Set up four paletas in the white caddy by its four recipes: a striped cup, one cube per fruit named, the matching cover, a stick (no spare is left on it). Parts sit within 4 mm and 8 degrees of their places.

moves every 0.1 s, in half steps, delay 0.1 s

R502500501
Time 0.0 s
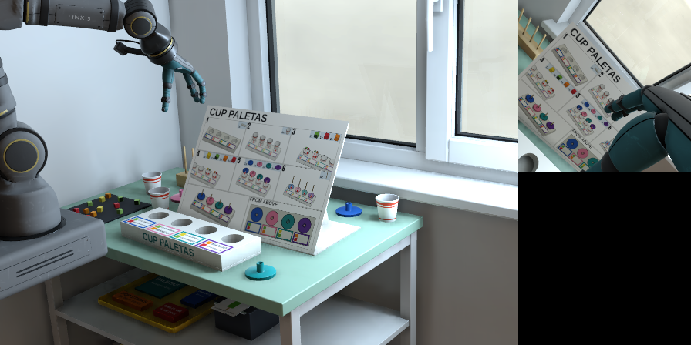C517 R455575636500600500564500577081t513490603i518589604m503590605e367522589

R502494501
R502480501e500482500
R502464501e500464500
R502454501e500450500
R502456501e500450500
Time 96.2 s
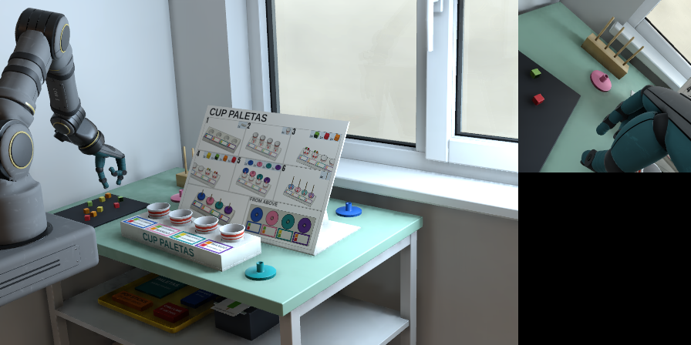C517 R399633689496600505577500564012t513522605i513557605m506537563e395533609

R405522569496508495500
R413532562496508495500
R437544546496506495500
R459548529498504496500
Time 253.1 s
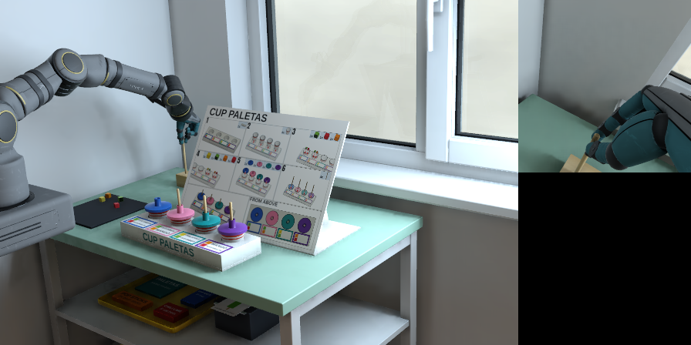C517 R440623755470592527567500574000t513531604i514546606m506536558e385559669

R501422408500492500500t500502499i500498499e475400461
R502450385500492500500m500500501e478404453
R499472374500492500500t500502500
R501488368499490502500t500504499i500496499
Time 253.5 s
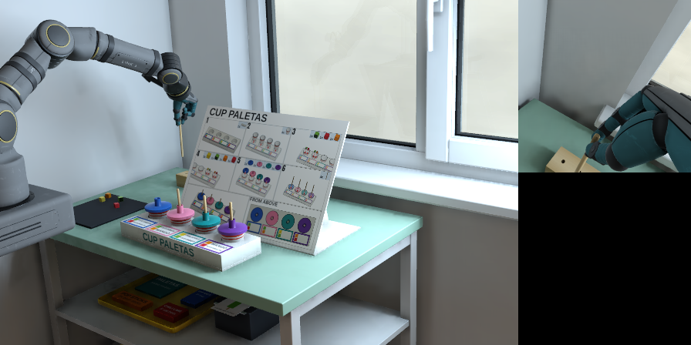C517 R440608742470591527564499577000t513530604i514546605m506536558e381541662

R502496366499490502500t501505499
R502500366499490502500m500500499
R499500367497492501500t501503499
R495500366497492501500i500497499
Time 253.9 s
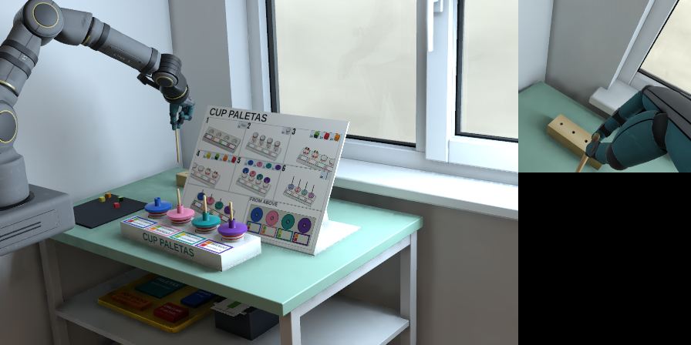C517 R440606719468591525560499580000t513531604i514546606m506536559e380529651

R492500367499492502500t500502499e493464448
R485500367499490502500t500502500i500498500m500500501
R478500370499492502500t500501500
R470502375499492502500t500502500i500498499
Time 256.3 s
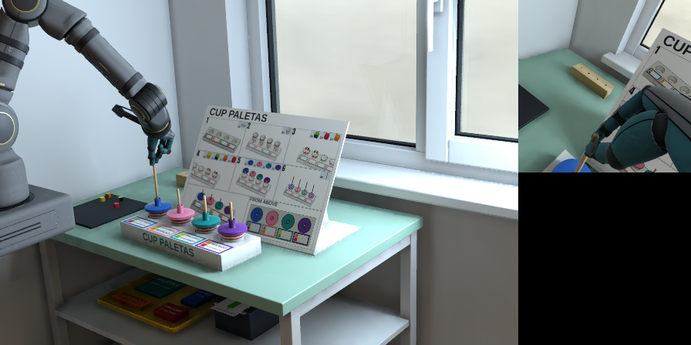C517 R432615670466592522552499586000t513531604i514545605m506536558e382519634

R500562500t500503499i500497499e536534537
R500560500t500505499i500496499e534536536
R501550498m500500499
R501540498i501496499
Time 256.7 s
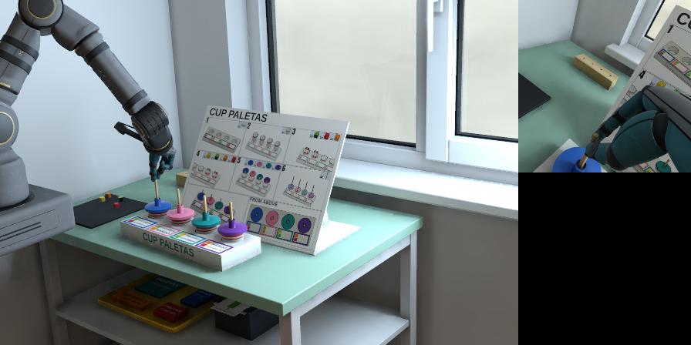C517 R432626670466591522551499586000t513531604i514546605m506536559e387524640

R500522500t501503499
R500510500t501502499i501497499
hold
Rt500501500i500498500m500500501
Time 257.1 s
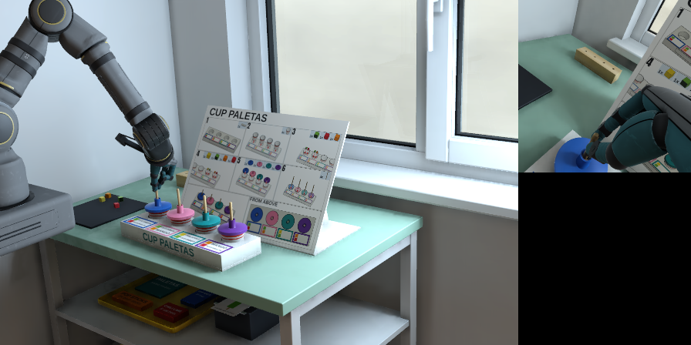C517 R432631670466591522551499586000t513531604i514545606m506536558e390528642

hold
Rt500503499i500497499
Ri500498499
R502500501t500502499
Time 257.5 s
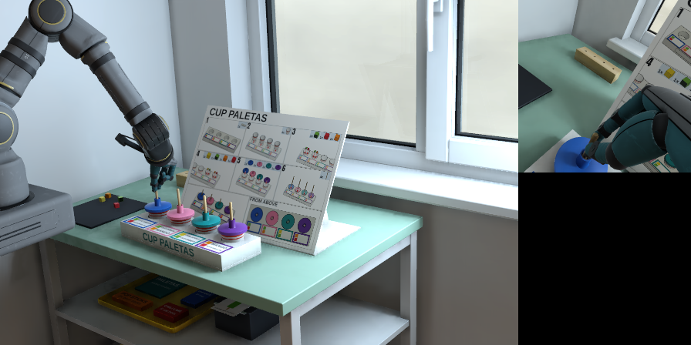C517 R432631670466592522552499586000t513530605i514546606m506536559e390528642

Rt500501500m500500501
R501500503
hold
hold
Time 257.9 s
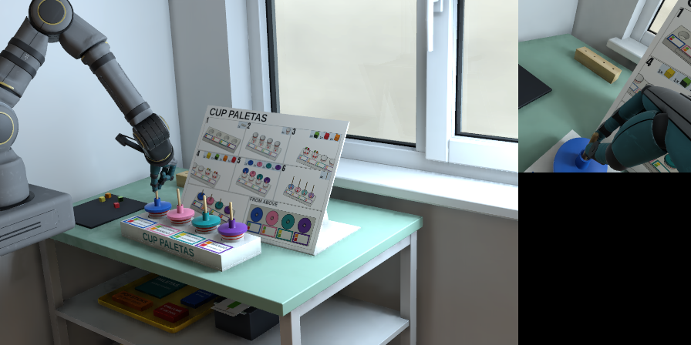C517 R432631670466592522552499586000t513530605i514546606m506536560e390528642

hold
Ri500499500
Rt500501500
Rt500499500i500500499
Ri500501500
Rt500498500i500502500
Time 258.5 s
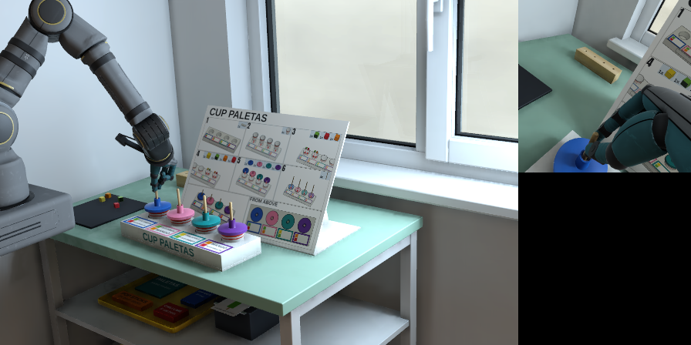C517 R432631670466592522552499586000t513530605i514546606m506536560e390528642

Rt500497500i500503500
Rt500495500i499507500m500500501
Rt500497500i499506500
Rm500500502
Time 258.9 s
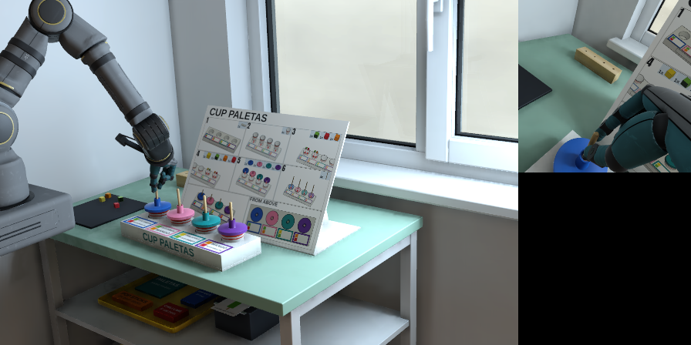C517 R432631670466592522552499586003t513527605i513549606m506536560e390528642

hold
hold
hold
R501474498t500498500i500502500
R499446497t500492500i500508500
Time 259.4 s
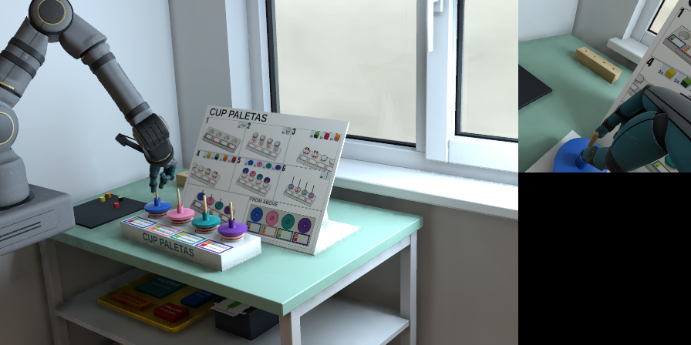C517 R432631670466592522552499586007t513525605i513553606m506536562e390528642

R493418489t500487500i500513500
R481408478t500484500i500517500
R470414462t500482500i500517500
R460428451t500482500i500518500
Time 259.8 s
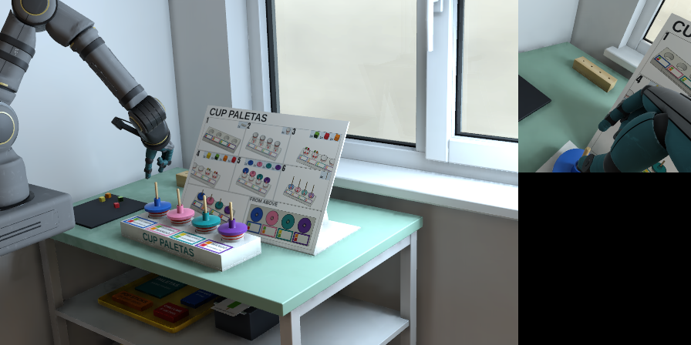C517 R431619668466592522552499586025t513514605i513566606m506536562e383520636

R458448450t500482498i500516498
R464464456501498503500t500487498i500511498
R478480472
hold
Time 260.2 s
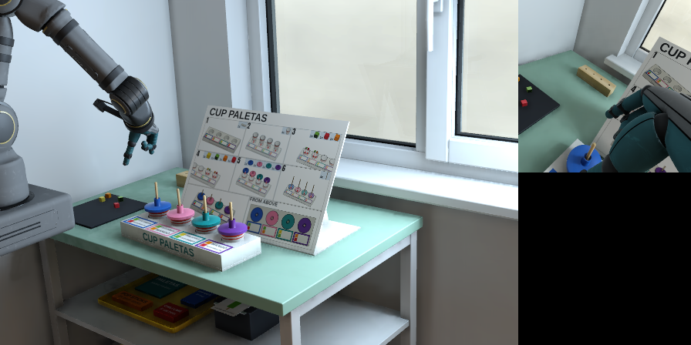C517 R424608660466592522552498586056t513493604i513585605m506536562e373513622

hold
hold
hold
hold
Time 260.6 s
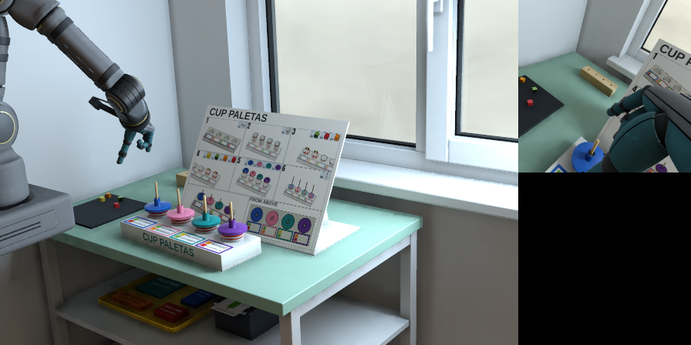C517 R423607658466591522551499586060t513489603i513588604m506536562e372512620

hold
hold
hold
hold
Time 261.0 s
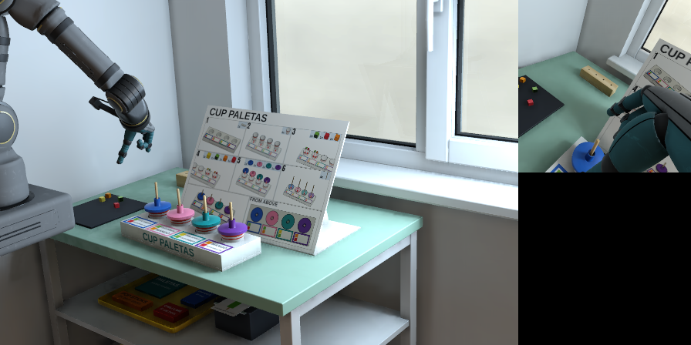C517 R423607658465591522551499586060t513489603i513588604m506536562e372512620

hold
hold
hold
hold
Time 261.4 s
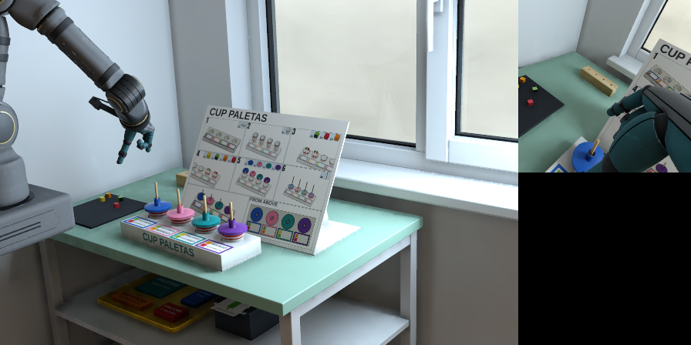C517 R423607658465591522551499586060t513489603i513588604m506536562e372512620

done
